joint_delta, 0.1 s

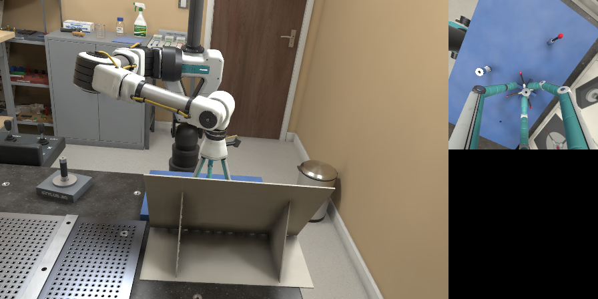R joints 105 20 -101 88 -81 83 -109, 530 29 42, 0 0 -100, 100 -8 0, 29, tips 0 -22 201, 16 9 199, -18 14 201. Torso joints 280. Base. Camera 1461 -139 680, -87 19 -45, 15 98 11

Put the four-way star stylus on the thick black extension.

R499499499499499500500483t500505498i497499500m506493497
